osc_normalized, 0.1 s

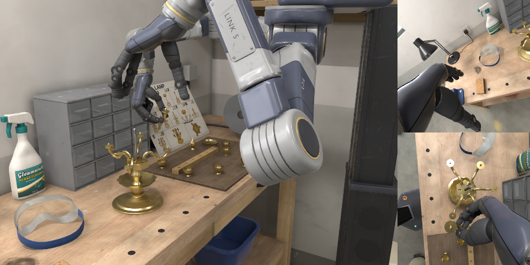R 478 -49 257, -59 -29 -75, 57 51 -64, 5, tips 16 36 125, 24 56 125, 7 56 125, -10 43 56, -22 41 51. L 322 374 413, 0 0 -100, -100 0 0, 96, tips 15 12 123, 21 -106 124, 4 -106 125, -13 -107 122, -28 -104 102. Base. Camera 47 1016 536, 27 -92 -28, -96 -28 0

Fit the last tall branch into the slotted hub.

[0.004, 0.135, 0.000, 0.005, 0.003, 0.161, 1.00, 0.000, 0.000, 0.000, 0.000, 0.000, 0.000, 0.000, 0.000, 0.000, 0.000, 0.000, 0.000, 0.000, 0.000, 0.000, 0.000, 0.000, 0.000, 0.000, 0.000, 0.000, -1.00, 0.000, 0.000, 0.000, 0.000, 0.000, 0.000, 0.000, 0.000, 0.000, 0.000, 0.000, 0.000, 0.000, 0.000, 0.000, 0.000, 0.000, 0.000]
